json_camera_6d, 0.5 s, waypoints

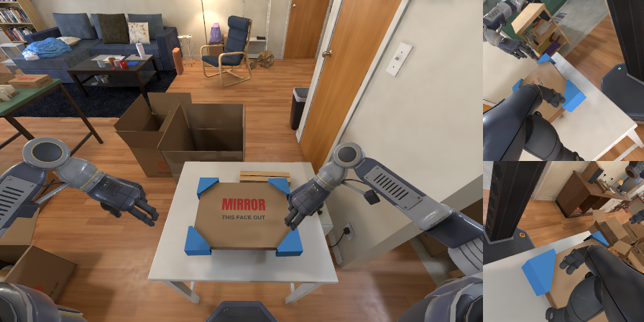R 190 181 565, 0 70 72, -86 37 -36, 64, tips 15 8 124, 24 88 126, 6 86 125, -10 40 66, -21 39 59. L -299 156 503, 0 69 72, -98 -12 12, 92, tips 15 6 125, 23 -100 126, 7 -101 125, -10 -40 66, -21 -39 59. Base. Head 0 46. Camera 707, 0 -70 -72
{"right": {"position": [0.190, 0.181, 0.565], "rotation": [0.511, 0.619, -0.597, -0.860, 0.365, -0.357], "gripper": 0.064, "thumb": [0.015, 0.008, 0.124], "index": [0.024, 0.088, 0.126], "middle": [0.006, 0.086, 0.125], "ring": [-0.010, 0.040, 0.066], "little": [-0.021, 0.039, 0.059]}, "left": {"position": [-0.299, 0.156, 0.503], "rotation": [-0.174, 0.709, -0.683, -0.985, -0.124, 0.123], "gripper": 0.092, "thumb": [0.015, 0.006, 0.125], "index": [0.023, -0.100, 0.126], "middle": [0.007, -0.101, 0.125], "ring": [-0.010, -0.040, 0.066], "little": [-0.021, -0.039, 0.059]}, "base": [0.000, 0.000, 0.000], "head": [0.000, 0.799]}

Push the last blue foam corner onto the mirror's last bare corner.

{"right": {"position": [0.180, 0.249, 0.539], "rotation": [0.773, 0.456, -0.442, -0.635, 0.551, -0.541], "gripper": 0.066, "thumb": [0.015, 0.007, 0.124], "index": [0.024, 0.087, 0.126], "middle": [0.006, 0.087, 0.125], "ring": [-0.010, 0.040, 0.066], "little": [-0.021, 0.039, 0.060]}, "left": {"position": [-0.299, 0.156, 0.503], "rotation": [-0.174, 0.709, -0.683, -0.985, -0.124, 0.123], "gripper": 0.092, "thumb": [0.015, 0.006, 0.124], "index": [0.023, -0.100, 0.126], "middle": [0.007, -0.101, 0.126], "ring": [-0.010, -0.040, 0.065], "little": [-0.021, -0.039, 0.060]}, "base": [0.000, 0.000, 0.000], "head": [-0.001, 0.799]}
